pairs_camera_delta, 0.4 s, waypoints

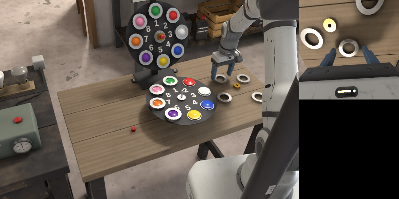R 316 -109 1321, -2 73 68, -92 26 -31, 74. Camera 847, 2 -73 -68

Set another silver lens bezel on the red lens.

position x=+1 y=+11 z=+12
